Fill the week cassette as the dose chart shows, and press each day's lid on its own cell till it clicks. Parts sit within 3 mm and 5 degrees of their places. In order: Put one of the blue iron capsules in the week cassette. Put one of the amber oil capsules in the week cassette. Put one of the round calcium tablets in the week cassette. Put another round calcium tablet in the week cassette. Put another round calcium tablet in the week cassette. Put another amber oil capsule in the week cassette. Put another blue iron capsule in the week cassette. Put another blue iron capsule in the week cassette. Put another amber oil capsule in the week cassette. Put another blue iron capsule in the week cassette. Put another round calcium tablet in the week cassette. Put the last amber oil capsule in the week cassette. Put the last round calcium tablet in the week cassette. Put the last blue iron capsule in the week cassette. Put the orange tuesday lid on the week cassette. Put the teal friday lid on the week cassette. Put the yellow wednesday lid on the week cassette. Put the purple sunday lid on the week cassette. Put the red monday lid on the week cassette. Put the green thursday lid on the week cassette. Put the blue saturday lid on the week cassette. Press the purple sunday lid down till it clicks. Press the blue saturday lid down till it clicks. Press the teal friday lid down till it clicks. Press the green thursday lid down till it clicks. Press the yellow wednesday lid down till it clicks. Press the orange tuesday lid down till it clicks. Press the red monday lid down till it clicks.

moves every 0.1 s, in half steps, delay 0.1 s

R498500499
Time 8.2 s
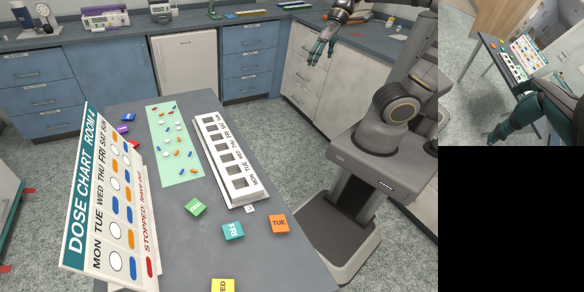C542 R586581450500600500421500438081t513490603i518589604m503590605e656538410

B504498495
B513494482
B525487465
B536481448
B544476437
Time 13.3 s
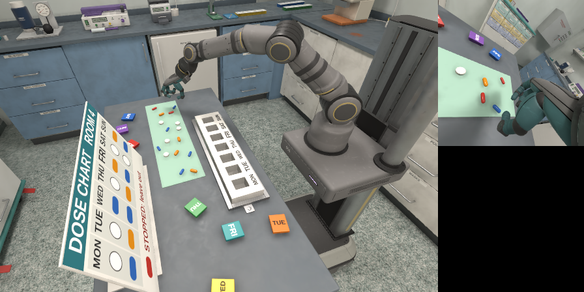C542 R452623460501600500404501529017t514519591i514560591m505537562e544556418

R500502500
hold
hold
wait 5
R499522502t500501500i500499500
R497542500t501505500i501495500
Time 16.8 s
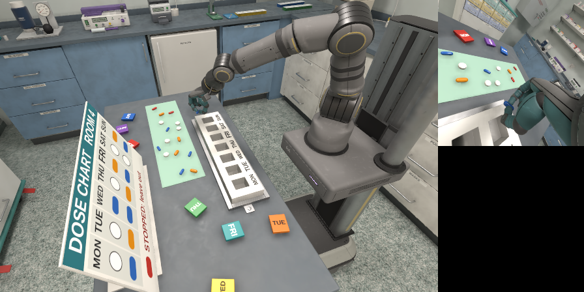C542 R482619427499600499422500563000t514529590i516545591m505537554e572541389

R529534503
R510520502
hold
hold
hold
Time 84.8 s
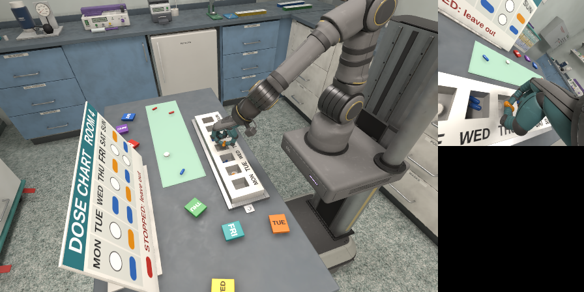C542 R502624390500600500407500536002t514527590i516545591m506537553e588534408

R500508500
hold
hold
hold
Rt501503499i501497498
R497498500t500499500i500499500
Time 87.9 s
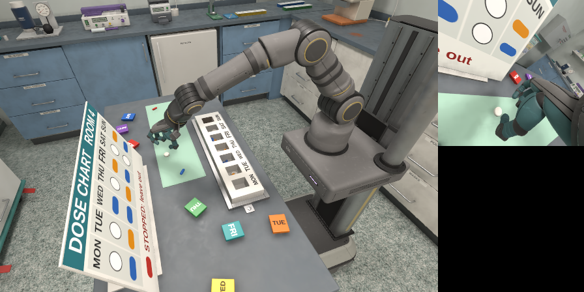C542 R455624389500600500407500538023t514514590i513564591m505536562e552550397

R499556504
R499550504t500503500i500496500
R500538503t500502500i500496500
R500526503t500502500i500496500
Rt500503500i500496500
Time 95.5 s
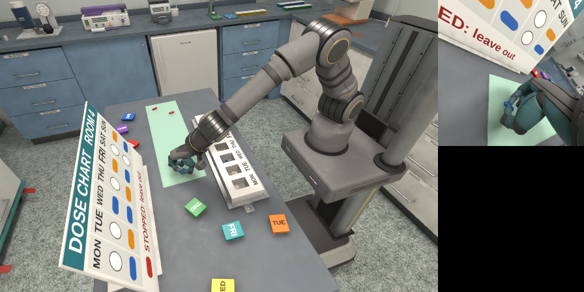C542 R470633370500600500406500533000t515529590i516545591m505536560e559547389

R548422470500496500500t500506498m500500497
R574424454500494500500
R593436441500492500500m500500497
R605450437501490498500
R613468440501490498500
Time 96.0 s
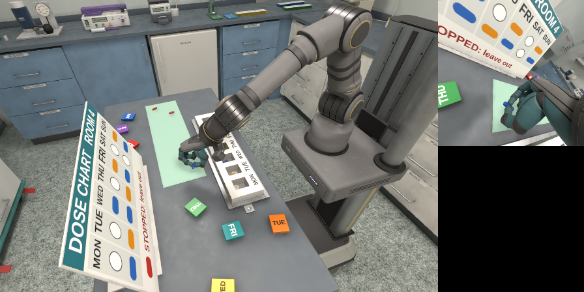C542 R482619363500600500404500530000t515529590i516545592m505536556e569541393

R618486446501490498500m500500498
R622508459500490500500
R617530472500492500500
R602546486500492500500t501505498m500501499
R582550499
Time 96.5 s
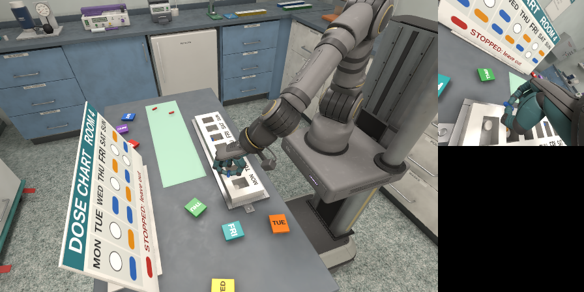C542 R506619353499600500403499523000t514529590i516545592m505537554e581536398

R551544504500496497500
R524532504
hold
R500508500
hold
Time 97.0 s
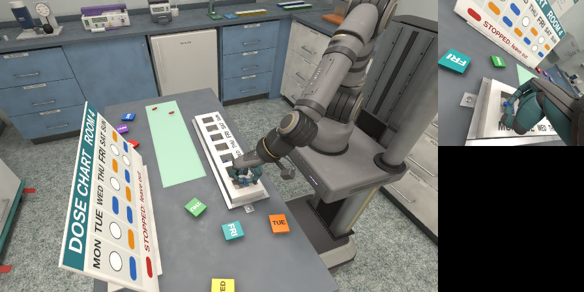C542 R515626354500600500402500521000t515529590i516545592m505537553e584535400

hold
R499500502
hold
Rt500503499i500497498
R497498500t499500500i500499500
Rt500499500i500501500
Rt500498500i500502500
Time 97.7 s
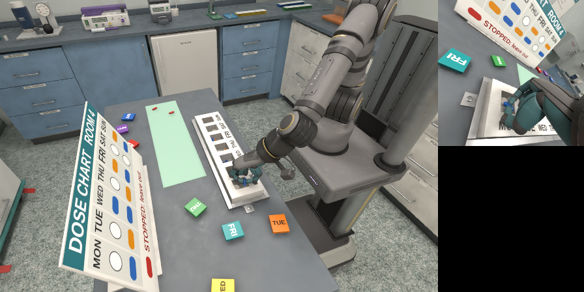C542 R515626354500600500402500521000t514529590i516545592m505537553e584535400

Rt501498500i500503500
Rt500497500i500503500
R499496502t500492501i499510500m500499503
R499490502t499487501i498515500m500500505
R504474491500498500500t498488501i498516499m500500505
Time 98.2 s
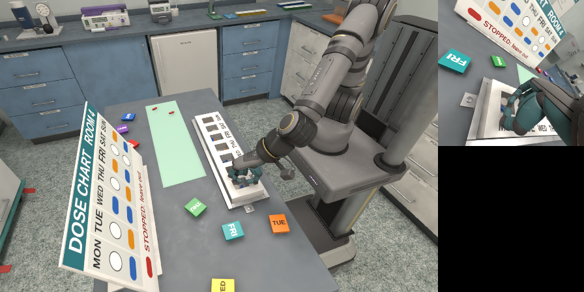C542 R514626354500600500402500521007t515524590i516550592m505537554e584535400

R517454473500494500500m500500505
R534446448502486501500t499497499m500500504
R552454422500478503500m500500504
R564474406500470503500m500500502
R571492396499466502500
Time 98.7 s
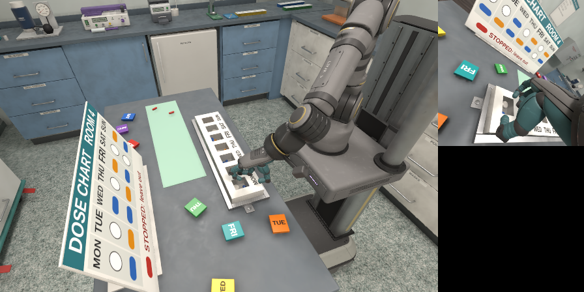C542 R519618347500600500401500515026t513513590i514566591m505537561e586535401

R568502399500466500500
R562504412500472500500t501500500
R546506435500480500500
R526510462
R511510484
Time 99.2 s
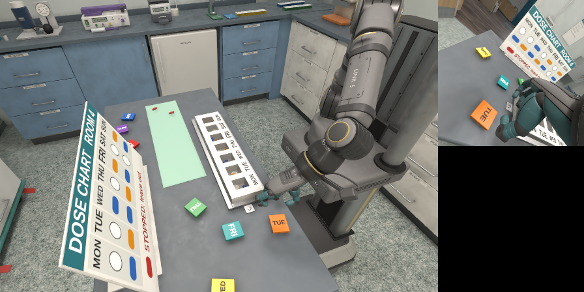C542 R532618328498600501400499494026t514513590i514566591m505537562e586536397

R502508497t499500500
hold
hold
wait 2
Rt501499504i500502505m500500504
Rt501493510i500510512m499501518
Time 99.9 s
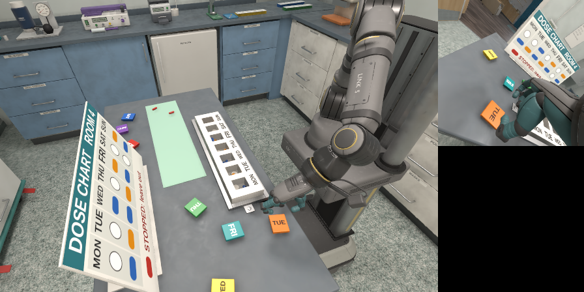C542 R534619326499600500400499492026t513513590i514566591m505537562e586536395

Rt502485513i502518513m498519536
Rt500480509i504519507m498546538
Rt501483504m499546525
Rt499490500m500535508
Rt498496499i501502500m500517500
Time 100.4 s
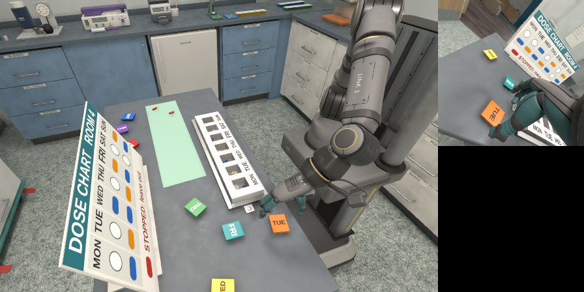C542 R534619326499600500400499492074t514494604i516587604m503572605e586536395

Ri501501500m500508499
Rt499499500
Rt500507501i500493501m500497499
Rt500510501i500491501m500491500
Rt500509501i500492501m500488500
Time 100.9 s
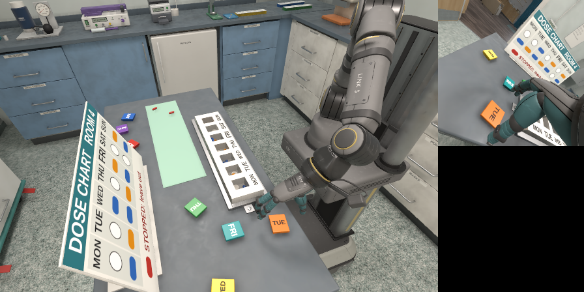C542 R534619326499600500400499492081t513491603i518588604m503588605e586536395

Rt500506500i500494500m500494500
Rt500502500i500499500m500499500
Rt500507500i500496500m500499500
Rt500501500i500498500m500498500
hold
Rt500499500
hold
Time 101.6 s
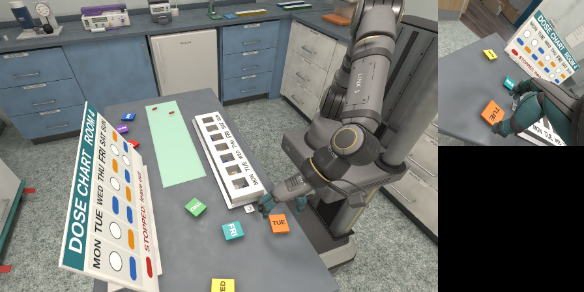C542 R534619326499600500400499492062t513502604i518577605m503577605e586536395

hold
R499524502t500506500i500494500m500495500
R499546502
R499560502m500495500
R499554502t500505500i500495500m500495500
R499540502t500505500i500495500m500495500
R499528502i500495500m500495500
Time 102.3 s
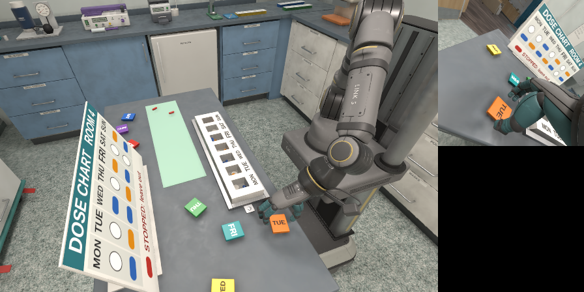C542 R534627326499600500400499493050t513508604i518570605m503571605e584537392

Rt500504500i500495500m500495500
Rt500504500i500495500m500495500
Rt500504500i500495500m500495500
Rt499500500i501500500m500495500
Ri500499500m500501500
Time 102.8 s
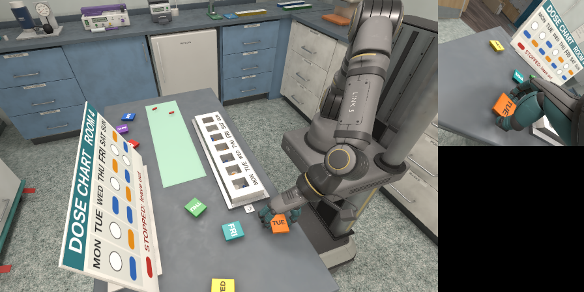C542 R534630326499600500400499492038t513513604i517563605m503564605e583538390

Rt500508499i500495499m500499499
Rt501517497i499490498m500497499
R499498502499500502500t502522495i500487497m500493498
R499490502t502520496
R498478503499498502500t502520496i500486497m500492499
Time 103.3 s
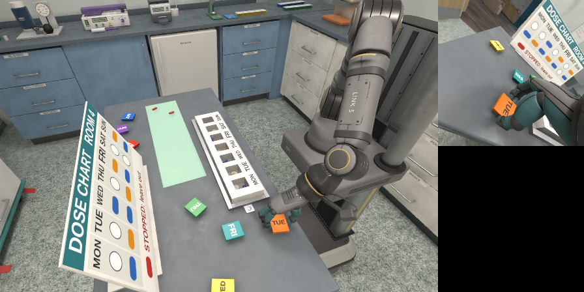C542 R534630326498600500400498492035t513515604i518562605m503563605e583538390

R492462511500492500500
R484452523500484500500i499486497
R479450529500472500500
R479454534501462498500
R477462533501454498500
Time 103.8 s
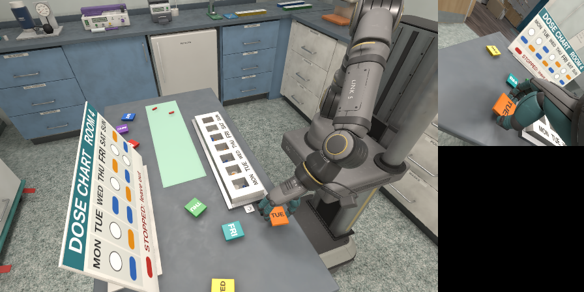C542 R532624328498600500401498485035t513515604i518562605m503562605e586536396

R476468534500452500500
R476474534500450500500
R477478536498450499500
R476482534500450500500
R476486534500450500500
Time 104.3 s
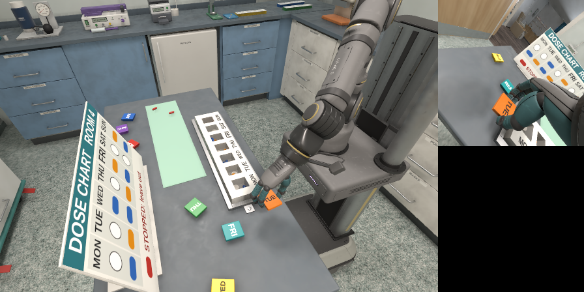C542 R528617335499600499411499454035t513515604i518562605m503562605e590534406

R476490534500450500500
R475492536500450500500
R475496536500450500500
R475496536499450502500
R476498534499450502500
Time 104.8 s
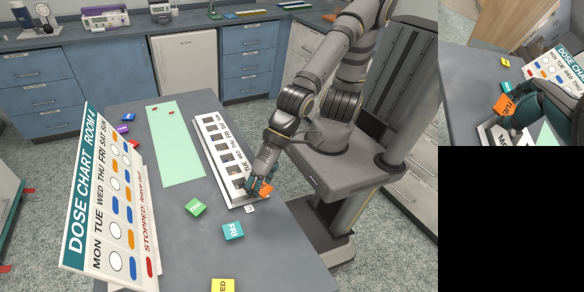C542 R523615342500600499432499427035t513515604i518562605m503562605e590534411

R477498533499450502500
R477500533500450500500
R477500533500450500500
R476500534500450500500
R476500534499450502500
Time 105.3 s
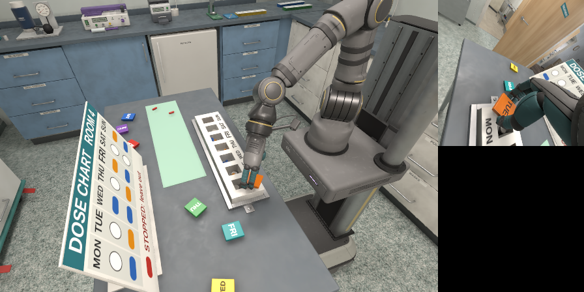C542 R519615349500600499460499408035t513515604i518562605m503562605e587534410

R476500537499450502500
R476498537499450502500
R475498539500450500500
R474498540500450500500
R473500542500450500500
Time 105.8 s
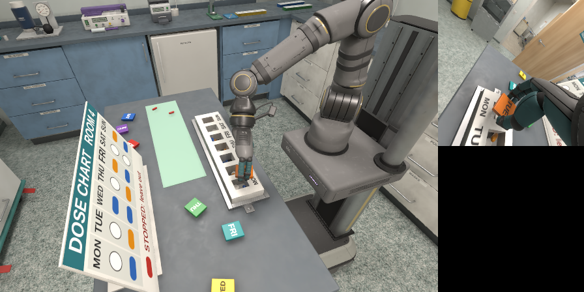C542 R514615356500600498494498400035t513515604i518562605m503562605e581536401

R473498542500450500500
R475498539500456500500e452526457
R479498534501464498500
R486510524501476498500
R492522514
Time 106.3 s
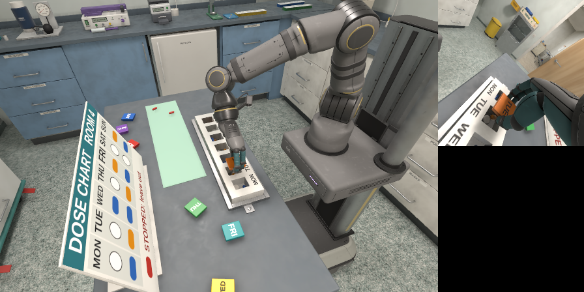C542 R509615363500600498526498403035t513515604i518562605m503562605e572540391

R497526505
R499522502
hold
hold
R500502500
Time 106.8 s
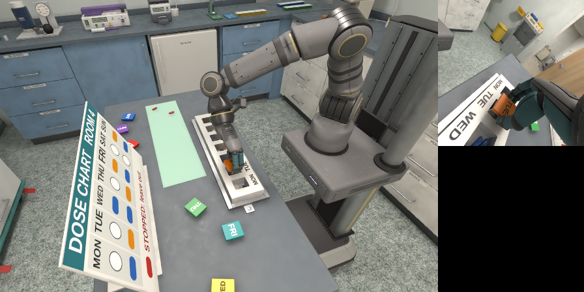C542 R508619365501600499531498405035t513515604i518562605m503562605e568542389

hold
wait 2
R500508503498500503500
R500516503497498508500
R502522501
R502520501
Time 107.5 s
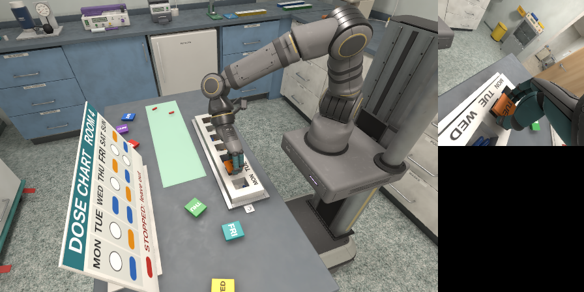C542 R508620365499600498531498405035t513515604i518562605m503562605e569542389

R500514500
R499508502
hold
hold
hold
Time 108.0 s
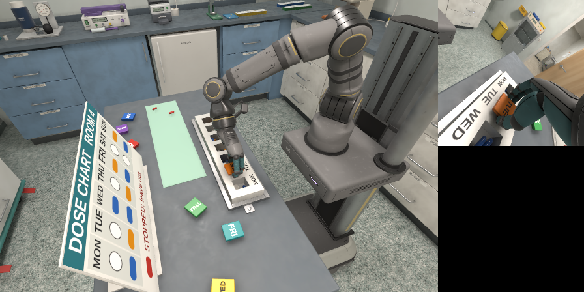C542 R508623365498600497532498405035t513515604i518562605m503562605e568542389

hold
hold
hold
hold
Rt501515497i500491498m500495498
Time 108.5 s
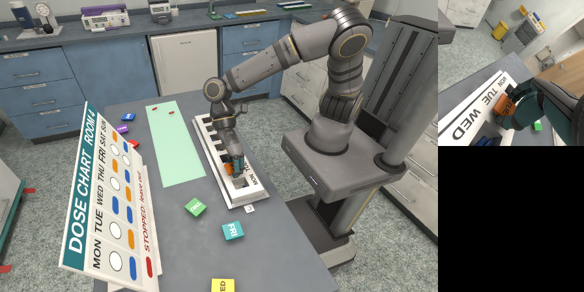C542 R508623365497600498532499405035t513515604i518562605m503562605e568542389

R499504502t500504500i500497500m500498500
Rt500499500i500501500m500501500
Rt500498500i500501500m500501500
Rt500498500i500502500m500502500
R499502502t500497500i500502500m500502500
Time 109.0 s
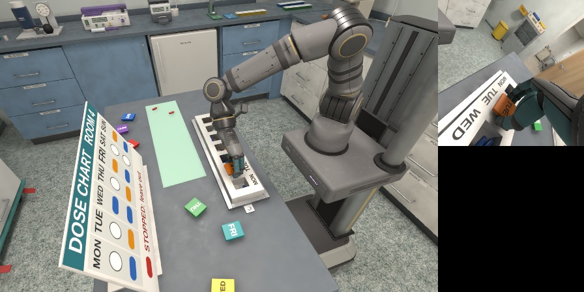C542 R508623365497600498532499405038t513513604i518564605m503564606e568542389

R499492502t500493500i500506500m500507500
R498482496t500487500i500511500m500511500
R497472473t500487500i500511500m500510500
R494468442500502500500t500493500i500507500
R493466412t500499500
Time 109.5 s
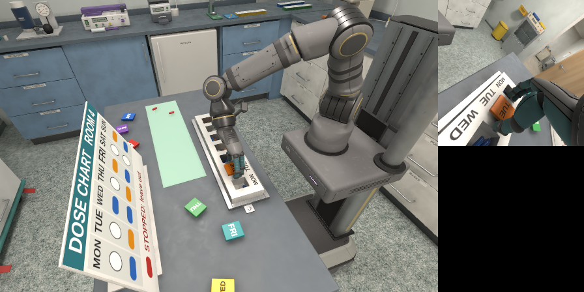C542 R508621364497600498532499405059t513503605i518574606m503574606e569542389

R490468393500504497500
R489476380500504497500e494520457
R489488377500504497500e490528449
R490502375500504497500
R492510379500504497500
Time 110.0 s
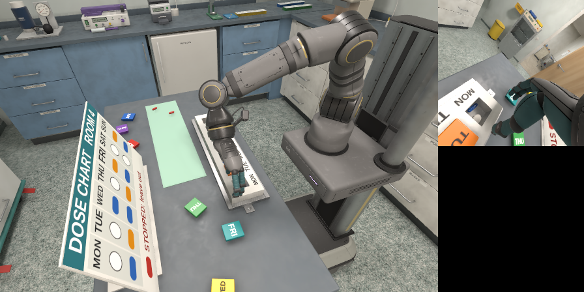C542 R507615344499600498530499405062t513501604i518576605m503576606e569544383

R494514393500504497500
R497514410
R499514443
R498514472
R499510492
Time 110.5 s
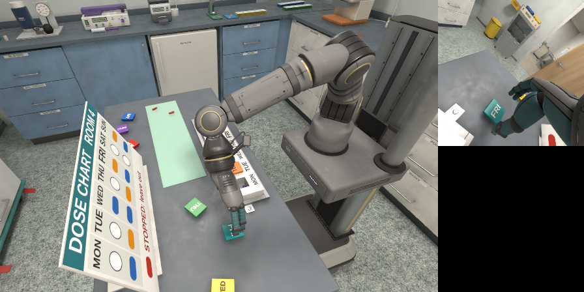C542 R506618323501600499528499404062t513502604i518576605m503576606e566551375

hold
hold
hold
hold
R499524502t500505500i500496500m500495500
R500546500500502500500
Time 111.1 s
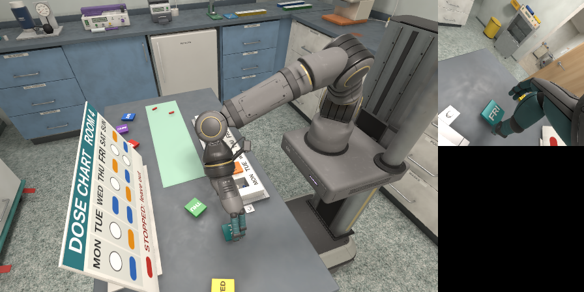C542 R506619322500600498528498404062t513502604i518576605m503576606e565552374

R502558501t500505500i500496500m500495500
R502554501t500505500i500496500m500495500e494516484
R502540501t500505500i500495500m500495500
R499528502m500495500
Rt500504500i500495500m500494500
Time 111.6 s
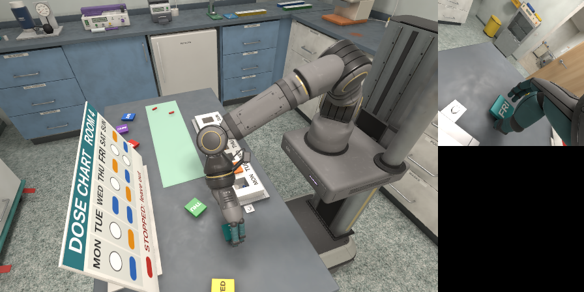C542 R506629321500600498527498404048t513509605i518570605m503569606e564554372

R499506502t500504500i500495500m500494500
Rt500504500i500495500m500494500
Rt500504500i500495500m500494500
Rt500499500i500495500m500499500
Ri500494500m500500499
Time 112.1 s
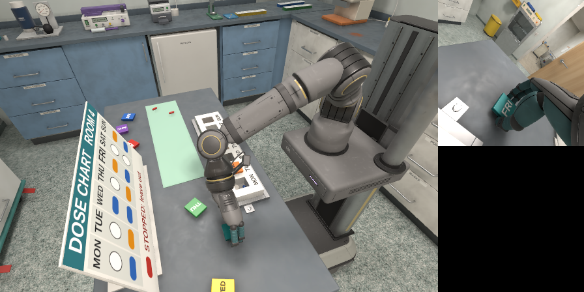C542 R506631321500600498527498404038t513512605i518563606m503562606e564555371

Rt500505499i500497499m500497498
R499498502t501515498i500494498m500494498
R499488502t501523496i499490497m501492498
R500476503498502499500t501523495i499488497m501492498
R499458509498508499500m501491498
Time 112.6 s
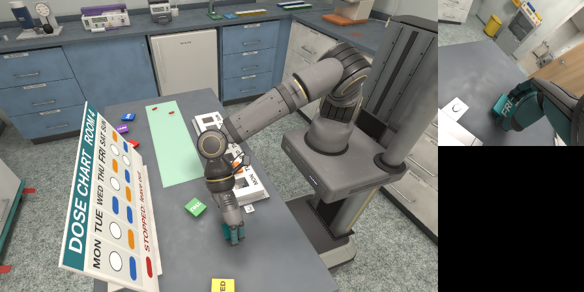C542 R506630321500600498527498404035t513513604i518561605m503561605e564555371

R497446518500518500500
R497444529500530500500
R495450538500540500500
R495460543500546500500
R494468547500548500500
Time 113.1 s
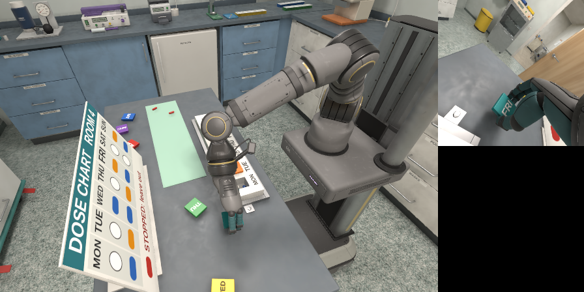C542 R506621325500600498513498401035t513514604i517561605m504561606e568549376

R494474547500550500500
R495478548500550500500
R494482547500550500500e540472538
R494484547500550500500e538474536
R494488547500548500500
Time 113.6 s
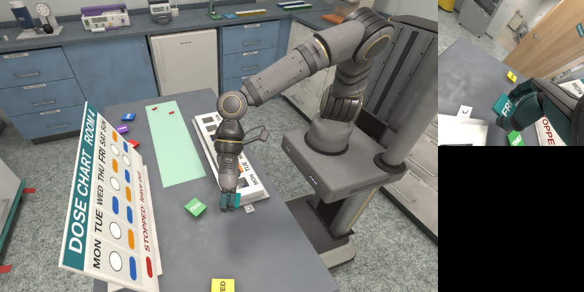C542 R504616334499600498479498402035t513514604i517561605m504561606e576541384

R495490545500548500500
R494492547500550500500
R495492545501550498500
R495492545501550498500
R493492544502550501500
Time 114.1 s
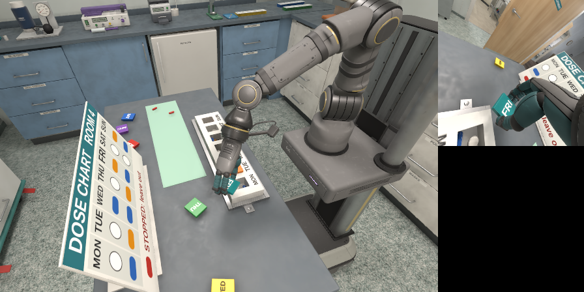C542 R503614343499600498447498415035t513514604i517561605m504561606e583537393

R493494544502550501500
R493496544500550500500
R495498543500550500500
R493500541500550500500
R493498541500550500500
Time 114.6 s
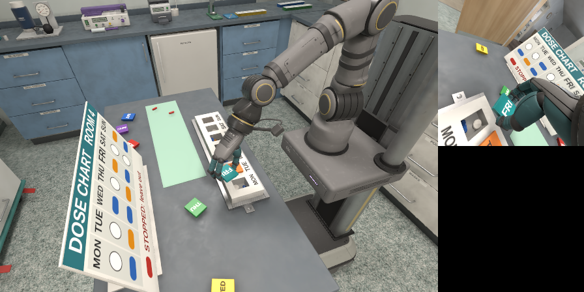C542 R503613352499600499421499438035t513514604i517561605m504561606e585535404

R493498541499550502500
R492498543499550502500
R492498543502550501500
R493500544500550500500
R495500543500552500500
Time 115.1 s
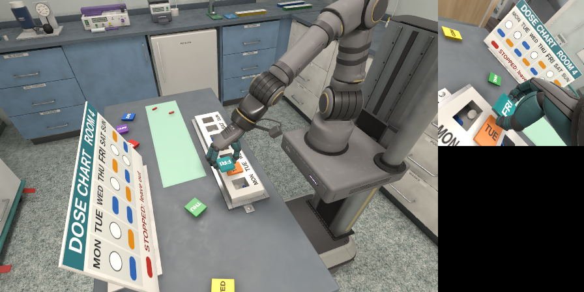C542 R502613360498600499405498468035t513514604i517561605m504561606e585534412

R495500543499552502500t502521496m500490497
R493500541500552500500
R492500543500550500500
R492502543500550500500
R493502544502550501500
